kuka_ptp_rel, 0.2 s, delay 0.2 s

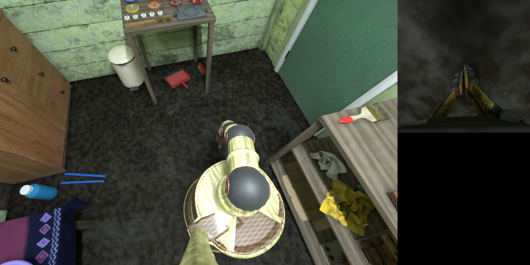R joints 30 113 24 24 0 19 6, 471 -255 18, 0 0 -100, 60 80 0, 2. Torso joints 20. Base. Head -25 64. Camera 33 162 1491, 39 -18 -90, -42 -91 0

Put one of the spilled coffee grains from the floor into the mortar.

PTP_REL {A1 0.05, A2 -7.84, A3 5.82, A4 5.34, A5 0.10, A6 -3.34, A7 -0.16}
GRIP(6.1)
